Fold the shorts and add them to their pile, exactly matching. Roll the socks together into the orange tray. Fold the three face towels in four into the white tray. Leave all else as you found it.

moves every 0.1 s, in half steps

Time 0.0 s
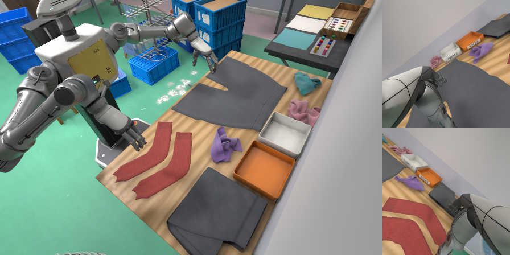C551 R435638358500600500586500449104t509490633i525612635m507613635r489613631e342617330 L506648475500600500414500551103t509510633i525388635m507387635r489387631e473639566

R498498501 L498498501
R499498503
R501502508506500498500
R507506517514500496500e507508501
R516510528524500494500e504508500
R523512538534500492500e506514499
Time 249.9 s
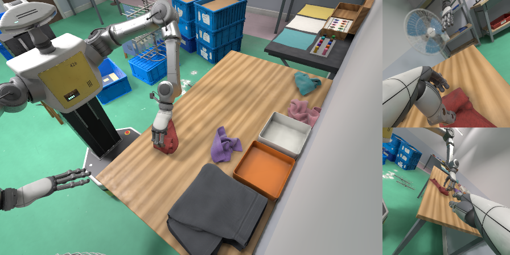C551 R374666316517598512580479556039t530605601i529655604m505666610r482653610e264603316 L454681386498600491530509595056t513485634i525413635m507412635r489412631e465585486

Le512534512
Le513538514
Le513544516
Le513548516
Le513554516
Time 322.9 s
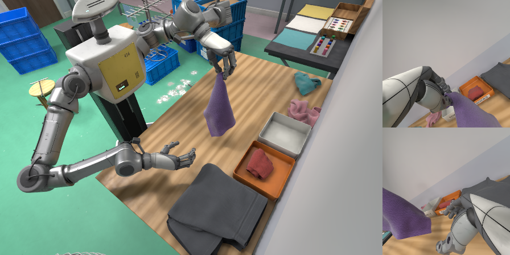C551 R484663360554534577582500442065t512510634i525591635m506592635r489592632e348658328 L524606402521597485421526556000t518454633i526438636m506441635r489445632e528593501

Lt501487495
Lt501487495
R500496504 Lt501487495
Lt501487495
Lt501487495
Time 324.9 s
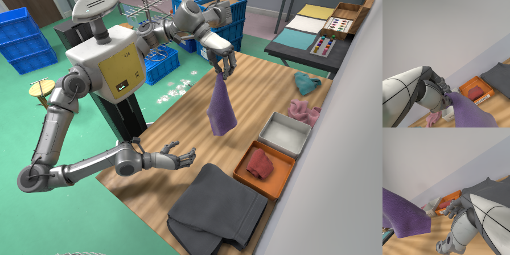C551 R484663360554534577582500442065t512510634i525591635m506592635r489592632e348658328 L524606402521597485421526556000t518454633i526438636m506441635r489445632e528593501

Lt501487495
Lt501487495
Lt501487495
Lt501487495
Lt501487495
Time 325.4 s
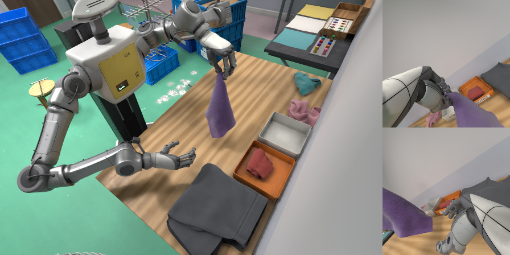C551 R484663360554534577582500442065t512510634i525591635m506592635r489592632e348658328 L524606402521597485421526556000t518454633i526438636m506441635r489445632e528593501

Lt501487495
Lt501487495
Lt501487495
Lt501487495
Lt501487495
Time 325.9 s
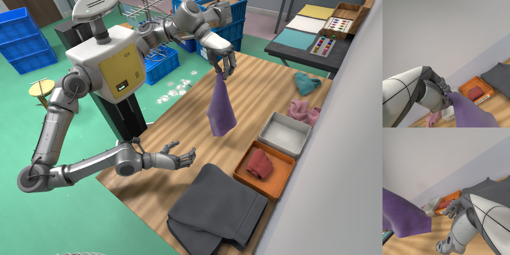C551 R484663360554534577582500442065t512510634i525591635m506592635r489592632e348658328 L524606402521597485421526556000t518454633i526438636m506441635r489445632e528593501

Lt501487495
Lt501487495
Lt501487495
Lt501487495
Lt501487495
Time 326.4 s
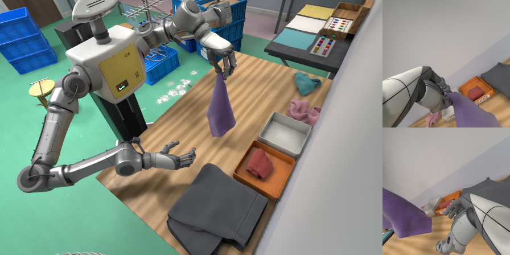C551 R484663360554534577582500442065t512510634i525591635m506592635r489592632e348658328 L524606402521597485421526556000t518454633i526438636m506441635r489445632e528593501

Lt501487495
Lt501487495
Lt501487495
Lt501487495
Lt501487495
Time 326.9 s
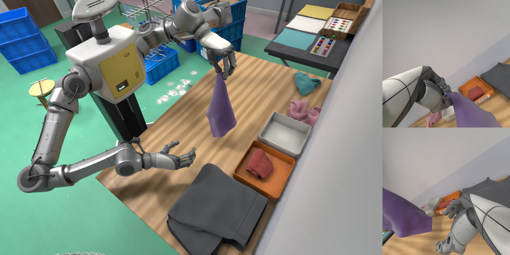C551 R484663360554534577582500442065t512510634i525591635m506592635r489592632e348658328 L524606402521597485421526556000t518454633i526438636m506441635r489445632e528593501

Lt501487495
Lt501487495
Lt501487495
Lt501487495
Lt501487495
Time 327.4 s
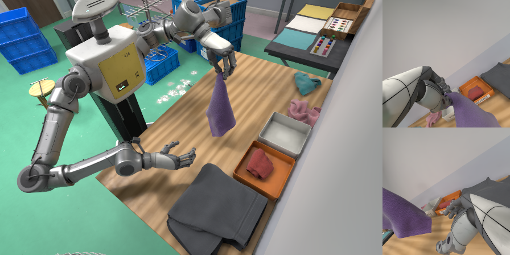C551 R484663360554534577582500442065t512510634i525591635m506592635r489592632e348658328 L524606402521597485421526556000t518454633i526438636m506441635r489445632e528593501

Lt501487495
Lt501487495
Lt501487495
Lt501487495
Lt501487495
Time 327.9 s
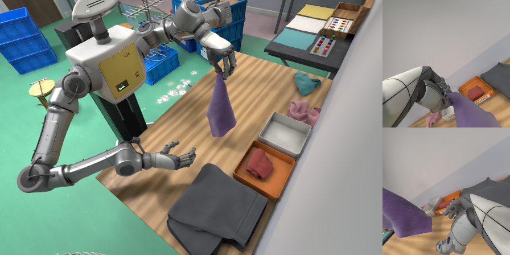C551 R484663360554534577582500442065t512510634i525591635m506592635r489592632e348658328 L524606402521597485421526556000t518454633i526438636m506441635r489445632e528593501

Lt501487495
Lt501487495
Lt501487495
Lt501487495
Lt501487495
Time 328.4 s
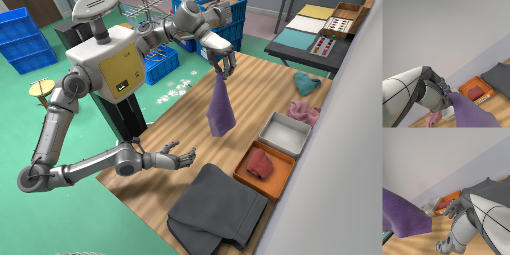C551 R484663360554534577582500442065t512510634i525591635m506592635r489592632e348658328 L524606402521597485421526556000t518454633i526438636m506441635r489445632e528593501

Lt501487495
Lt501487495
Lt501487495
Lt501487495
Lt501487495
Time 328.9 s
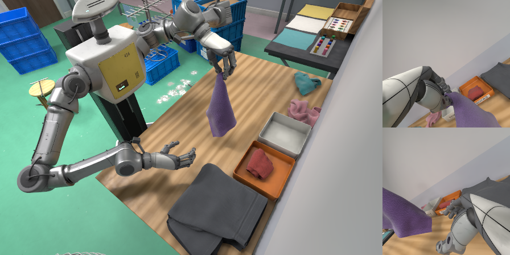C551 R484663360554534577582500442065t512510634i525591635m506592635r489592632e348658328 L524606402521597485421526556000t518454633i526438636m506441635r489445632e528593501

Lt501487495
Lt501487495
Lt501487495
R500496504 L499498503500498500500t501487495
R501494506500502500500 L501498502501492502500t501487495
R503490507499504503500 L503498501499488503500t501487495
R504490509497504503500 L503498501498484505500t501487495
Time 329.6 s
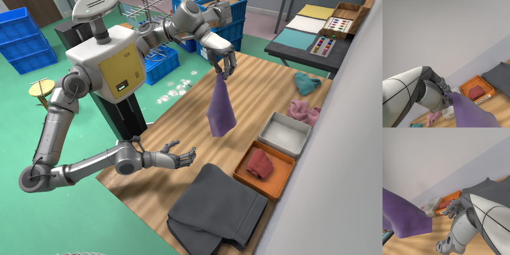C551 R484662361555535576581500441065t512510634i525591635m506592635r489592632e349659328 L524606401521597486418525552000t518454633i526438636m506441635r489445632e527593500

R507488510497504503500 L503500503498480505500t501487495e494480492
R507486512497504503500 L503500503498478505500t501487495e489464496
R507482512496506502500 L505496502496476506500t501487495e487460495
R508480514496506502500 L505496502497474508500t501487495e485460491
R510482513497506503500 L505498502497472508500t501487495e484460489
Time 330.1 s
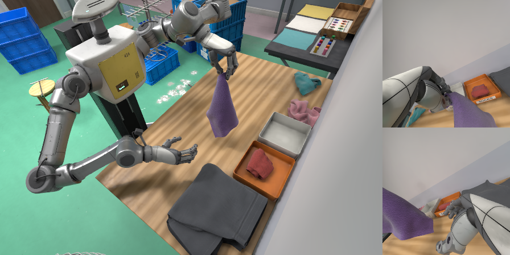C551 R486659363558538572578501437065t512510634i525591635m506592635r489592632e352663329 L525606401517598487408521534000t518454633i526438636m506441635r489445632e525584498

R511480515497506503500 L505498502497472508500t501487495e482458488
R511480515495508504500 L507498501495470509500t501487495e481460486
R511478515495508504500 L507498501495468509500t501487495e479460483
R512478517495508504500t500499500i500501500 L507498501495466509500t501487495e478460479
R512478517495508504500 L507498501496466511500t501488495e477462477
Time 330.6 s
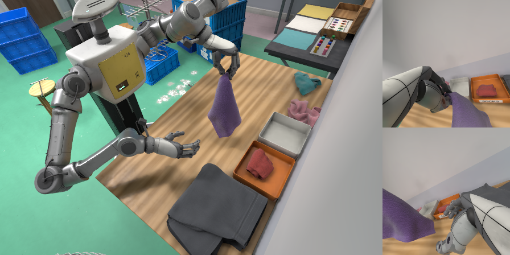C551 R490654366561543567574501432065t512510634i525591635m506592635r489592632e360665329 L527607401513598488401514506000t518453633i526438636m506441634r489445632e519573494

R512476517495508504500 L507498501496466511500t501488495e476464475
R512476517496508506500 L507498501496464511500t501487495e476466475
R512476517496508506500m500501500r500501500 L507498501496464511500t501487495e473464473
R512476519495510504500 L507498501496464511500t501487495e467460475
R514476518495510504500 L507498501496462511500t501487495e463456475
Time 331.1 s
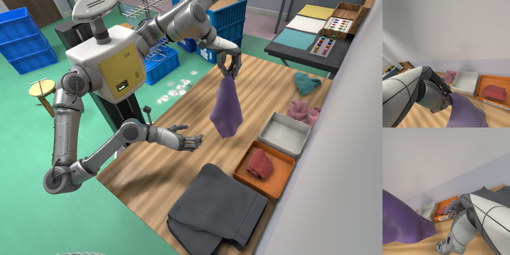C551 R493649369564548560568502427067t512509634i525592635m506592635r489593632e369664329 L529607400507599487403503474000t518453633i526439636m506441634r489445632e512563489

R514476518495508504500 L508498503496462511500t501487495e459456472
R512474519496508506500 L510496502495462509500t501487495i497512496e463464470
R512476519496508506500 L507498501495464509500t501487495e469474468
R513474516495508504500 L507498501496464511500t501487495e468476466
R513476516493508505500 L508500503496464511500t501487495e468478466
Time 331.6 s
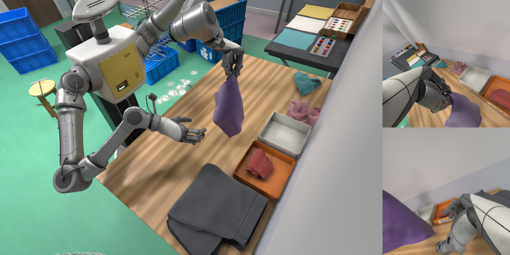C551 R496643373566553554562502422067t512509634i525592635m506593635r489593632e380660328 L531607400503599485416494446000t518454633i527439636m506441634r489445632e503554483

R512478517493510505500i500501500 L508498503496464511500t501487495e470482465
R512476519495510504500 L507498501496464511500t501487495e472488464
R512478519497508503500 L507498501496466511500t501487495e476494465
R511478515495508504500 L508498503497468508500t501487495
R511478515495508504500 L506498504497468508500t501487495e484502468
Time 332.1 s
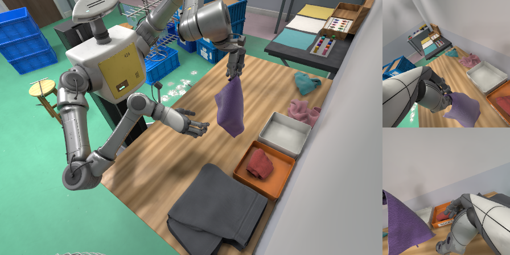C551 R500638376568557547556501417067t512509634i525593635m506593635r489593632e392655329 L533607400498598482438484423000t518454633i527439636m506441634r489445632e497550475

R511478515496506506500 L506500504497470508500t501487495e479498466
R511480515496506506500t500499500r500501500 L505498502497472508500t501487495e479500467
R508482514497506503500 L505498502497472508500t501487495
R508484514497506503500 L503498503497474508500t501487495
R509484511497506503500 L503500503497478508500t501487495e493510473
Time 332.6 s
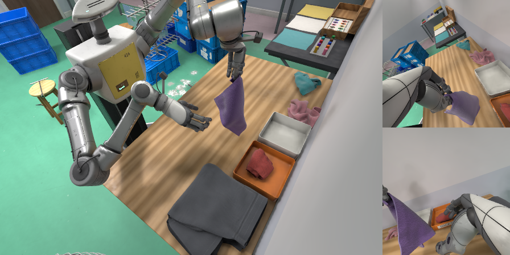C551 R503634379568562540550501414068t512509634i525593635m506593635r489594632e401650330 L535607399496597478464478409000t518454633i527439636m506441634r489445632e493550469

R507484512497504503500m500501500 L503500503498480505500t501487495
R505488511496504502500 L503498503498480505500t501487495e492510475
R504488509496504502500 L502498504498482505500t501487495
R505490507 L502498504499486503500t501487495
R505492507499502503500 L502500504499490503500t501487495
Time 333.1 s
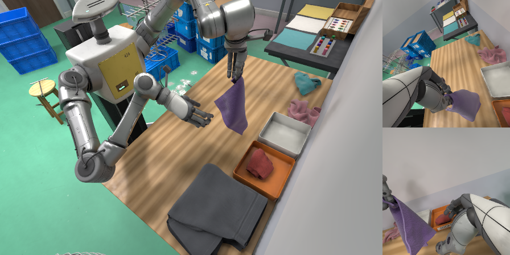C551 R505631381568564536547500412068t512509634i525593635m506593635r489594632e407646331 L536607399495597475480475405000t518454633i526439636m506441634r489445632e491551465

Lt501487495
R500496504 L499498503t501487495
Lt501487495
Lt501487495
Lt501487495
